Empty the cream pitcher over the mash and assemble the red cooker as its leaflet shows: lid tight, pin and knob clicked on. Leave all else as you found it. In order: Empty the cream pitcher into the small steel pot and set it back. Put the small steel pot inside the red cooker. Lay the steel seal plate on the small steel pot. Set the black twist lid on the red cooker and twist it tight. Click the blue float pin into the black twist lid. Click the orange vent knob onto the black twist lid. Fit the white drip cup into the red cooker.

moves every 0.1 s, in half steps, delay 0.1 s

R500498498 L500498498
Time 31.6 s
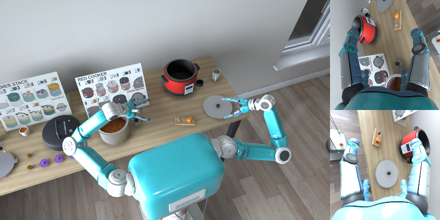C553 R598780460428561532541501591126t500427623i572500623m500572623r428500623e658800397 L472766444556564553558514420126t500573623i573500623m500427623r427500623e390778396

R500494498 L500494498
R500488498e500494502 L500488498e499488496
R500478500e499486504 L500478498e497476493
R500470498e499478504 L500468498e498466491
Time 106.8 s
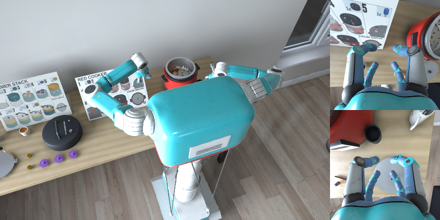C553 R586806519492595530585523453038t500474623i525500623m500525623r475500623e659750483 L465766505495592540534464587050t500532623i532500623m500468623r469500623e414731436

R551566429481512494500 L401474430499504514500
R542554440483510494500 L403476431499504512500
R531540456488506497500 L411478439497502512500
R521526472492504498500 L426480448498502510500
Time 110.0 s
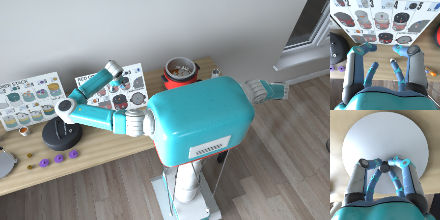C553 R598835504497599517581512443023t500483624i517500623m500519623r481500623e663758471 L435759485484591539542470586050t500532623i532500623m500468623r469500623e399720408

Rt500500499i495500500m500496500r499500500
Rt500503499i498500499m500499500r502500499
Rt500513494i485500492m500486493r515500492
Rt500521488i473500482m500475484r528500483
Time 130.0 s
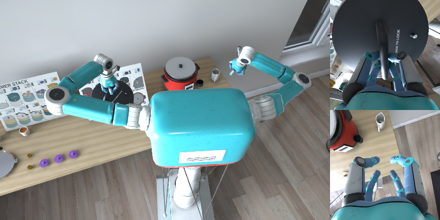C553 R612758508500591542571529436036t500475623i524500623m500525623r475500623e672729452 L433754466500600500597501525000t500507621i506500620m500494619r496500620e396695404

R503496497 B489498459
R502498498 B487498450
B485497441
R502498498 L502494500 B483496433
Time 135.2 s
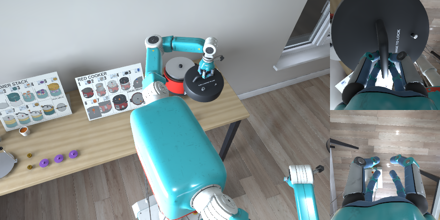C553 R648758337539591515466529411036t500475623i524500623m500525623r475500623e618729261 L562754495499600499592501460000t500507621i506500620m500494619r496500620e491710506

L490494516502492498500
L481496531500486500500
L473498545498478500500
L467498564500470500500
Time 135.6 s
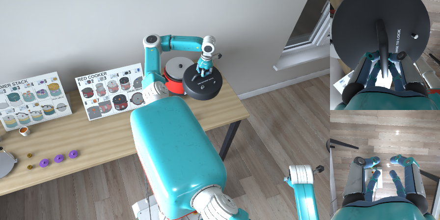C553 R648758337539591515466529411036t500475623i524500623m500525623r475500623e618729261 L559755501500600499595500470000t500507621i506500620m500494619r496500620e487708506

L460498579500464500500
L455500590500458500500
L451500598502454500500
L448500603502452498500
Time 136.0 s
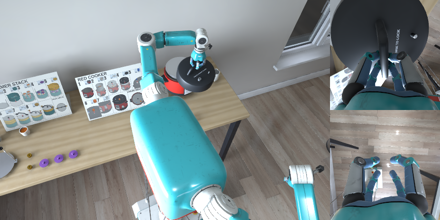C553 R648758337539591515466529411036t500475623i524500623m500525623r475500623e618729261 L550756521499600499600501500000t500507621i506500620m500494619r496500620e479704504

L448500601502452498500
L450500593500454500500
L456500584500460500500
L464500568502468500500
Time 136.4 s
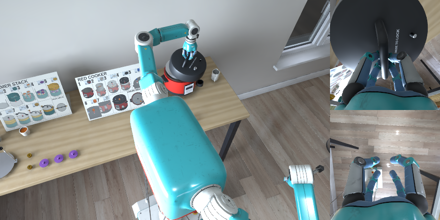C553 R648758337539591515466529411036t500475623i524500623m500525623r475500623e618729261 L540758542500600499594500534000t500507621i506500620m500494619r496500620e478704504

L472496553502476500500
L482494535500482500500
L489494520500490500500
L494494509502496500500
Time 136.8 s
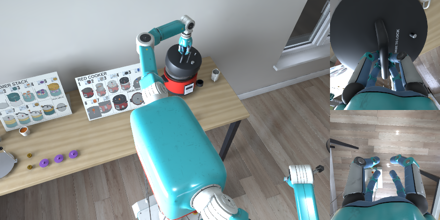C553 R648758337539591515466529411036t500475623i524500623m500525623r475500623e618729261 L536758550500600499589500547000t500507621i506500620m500494619r496500620e479706505

hold
hold
hold
hold
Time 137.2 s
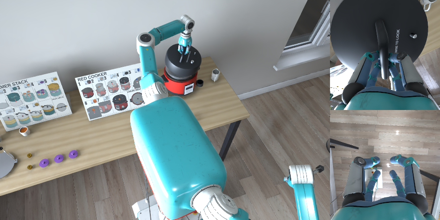C553 R648758337539591515466529411036t500475623i524500623m500525623r475500623e618729261 L535758551500600500588500547000t500507621i506500620m500494619r496500620e479706504

L499504496500502500500
L499518496500504500500
L497534493500508500500
L497542493500510500500
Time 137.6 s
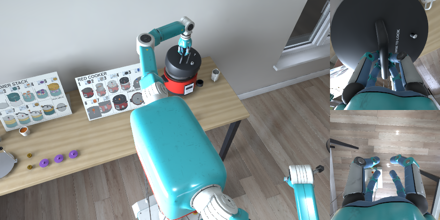C553 R648758337539591515466529411036t500475623i524500623m500525623r475500623e618729261 L535763550500600500590500544000t500507621i506500620m500494619r496500620e479707505

L499538496500508500500
L498528498
L491516502
L484508507
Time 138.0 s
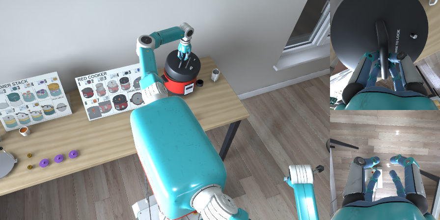C553 R648758337539591515466529411036t500475623i524500623m500525623r475500623e618729261 L535771550500600499591500541000t500507621i506500620m500494619r496500620e479710505

L479502512
L479500512
L478498514
L478500514
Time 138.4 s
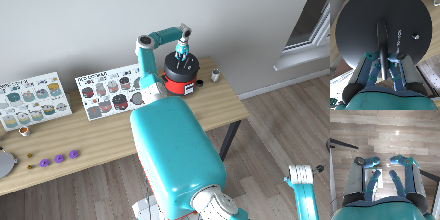C553 R648758337539591515466529411036t500475623i524500623m500525623r475500623e618729261 L531773553500600499591500541000t500507621i506500620m500494619r496500620e478710505

L481502512
L484510507t500485489i479500484m500520485r522500483
L493516503t500495497i492500496m500507496r508500495
L500516498t500501500i501500500m500499500r499500500
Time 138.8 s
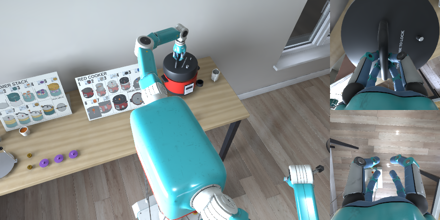C553 R648758337539591515466529411036t500475623i524500623m500525623r475500623e618729261 L528776555500600500591500541001t500507621i506500620m500493620r496500621e477711504

L503518495t500502500i502500500m500498500r498500500
L503520495t500503499i503500499m500498499r498500499
L501516496t500503499i503500499m500497499r497500499
L501516496t500515502i513500502m500487502r484500502
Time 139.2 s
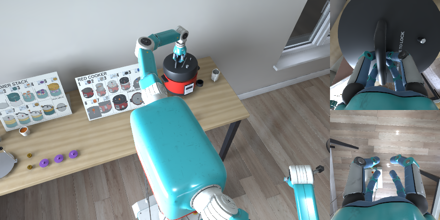C553 R648758337539591515466529411036t500475623i524500623m500525623r475500623e618729261 L529779555501600500591499541006t500509619i509500620m500490620r493500620e477712505

L501516496t500519503i514500503r480500503
Lt500521504i514500503m500486504r477500504
Lt500519504i513500503m500486504r478500504
Lt500516504i511500502m500487504r480500504
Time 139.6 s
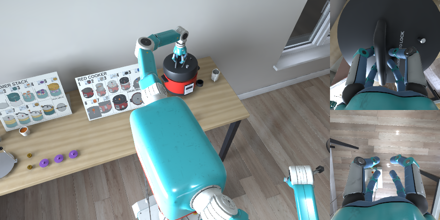C553 R648758337539591515466529411036t500475623i524500623m500525623r475500623e618729261 L529779555501600500591499541029t500523620i522500622m500481621r480500620e477712505

L499516496t500507503i506500501m500491503r488500504
L499512494t500499501i493500498m500503500r501500501
L497504493t500490497i479500491m500515494r514500496
L498494491t500481492i469500484m500526486r525500488
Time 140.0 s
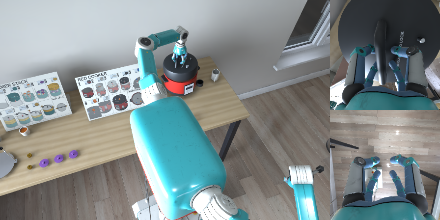C553 R648758337539591515466529411036t500475623i524500623m500525623r475500623e618729261 L529778554501600500591499541028t500524621i519500621m500482620r480500620e477712505

L495482493t500482492i475500486m500523486r524500487
L497472495t500508505i516500508m500484507r486500507
L499472496i523500510
L500480498i525500509r484500507
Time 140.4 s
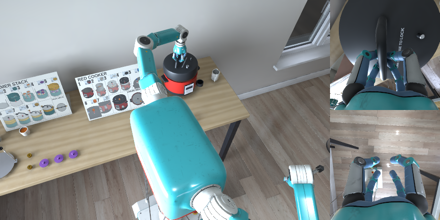C553 R648758337539591515466529411036t500475623i524500623m500525623r475500623e618729261 L528775553500600499591500541024t500520621i518500622m500483621r483500621e476709504

Li517500504m500491503
Li505500501m500497501
Lt500496500i492500498m500504500r504500500
Lt500495500i489500498m500506500
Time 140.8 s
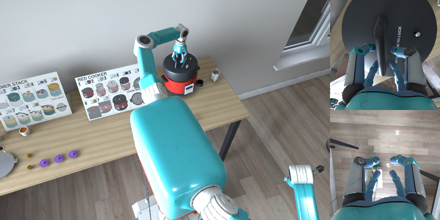C553 R648758337539591515466529411036t500475623i524500623m500525623r475500623e618729261 L528774553500600500591500541034t500524623i530500625m500476623r476500623e476709504

Lt500495500i491500498
L498498500t500495500i493500499m500506500r504500500
Lt500495500i499500499m500506499r504500500
Lt500495500m500506500r504500501
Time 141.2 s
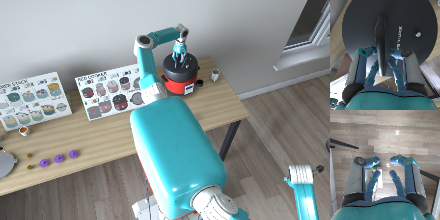C553 R648758337539591515466529411036t500475623i524500623m500525623r475500623e618729261 L528774553500600499591500541022t500517623i522500623m500482624r482500623e476709504

Lt500495500m500501499r505500500
Lt500495500m500500499r505500500
Lt500495500r506500500
Lt500495500r505500500
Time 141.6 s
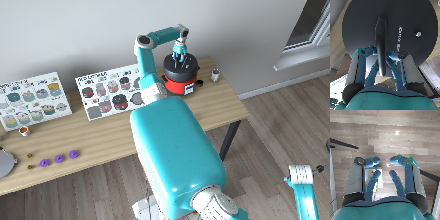C553 R648758337539591515466529411036t500475623i524500623m500525623r475500623e618729261 L528774553500600499591500541016t500511623i523500623m500482623r487500624e476709504

Lt500495500r506500500
Lt500495500r506500500
Lt500495500r506500500
Lt500498499i499500500m500502499r503500498
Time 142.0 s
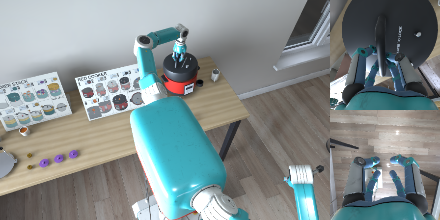C553 R648758337539591515466529411036t500475623i524500623m500525623r475500623e618729261 L528774553500600500591500541011t500506624i523500623m500482623r492500625e476709504

Lt500496497i495500499m500506498r507500496
hold
Lt500495498i495500499m500507498r507500497
Lt500489494i486500494m500515493r517500490
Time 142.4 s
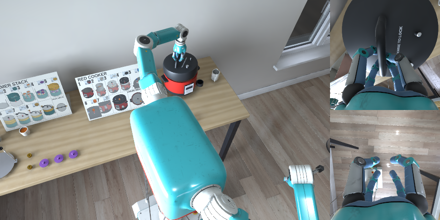C553 R648758337539591515466529411036t500475623i524500623m500525623r475500623e618729261 L528774553500600499591500541008t500505623i520500623m500484623r492500624e476709504

Lt500483489i477500488m500524486r525500482
Lt500479484i473500483m500529480r531500475
Lt500477482i475500483m500527479r532500471
L502486498t500477482i478500484r533500470
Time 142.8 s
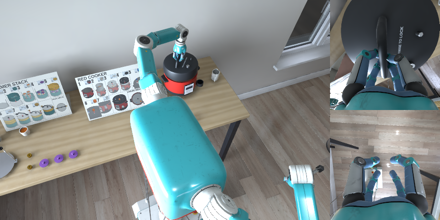C553 R648758337539591515466529411036t500475623i524500623m500525623r475500623e618729261 L529775553500600499591500541000t500503622i510500619m500494619r494500623e476709504

L505478497t500482487i485500490m500516488r527500478
L510470494t500484489i488500492m500514490r525500481
L514466491
L516462485t500482487i486500490m500516488r527500479
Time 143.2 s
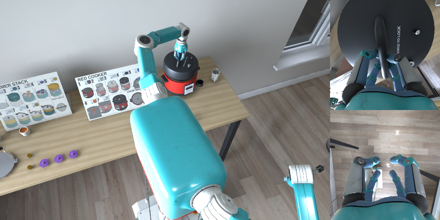C553 R648758337539591515466529411036t500475623i524500623m500525623r475500623e618729261 L531770552500600500591500541000t500504622i510500619m500494619r494500623e477708504

L515458479t500480485i483500488m500519486r529500476
L511464480t500478483i480500486m500521483r532500472
L505474485t500477481i479500484m500523481r533500470
Lt500477482
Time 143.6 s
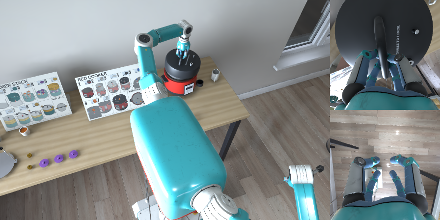C553 R648758337539591515466529411036t500475623i524500623m500525623r475500623e618729261 L533764549500600500591500541000t500504622i509500618m500494619r494500623e476706504

L500490498
Li480500485
hold
L498494498
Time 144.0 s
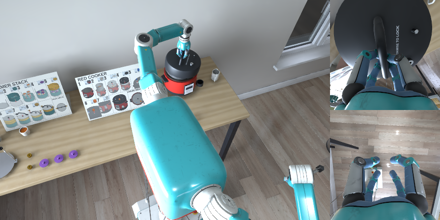C553 R648758337539591515466529411036t500475623i524500623m500525623r475500623e618729261 L534764549500600499591500541000t500503622i509500618m500494619r494500623e476706504

L500502500500504500500
L502512502500506500500
L502522502500508498500
L501528504500510498500
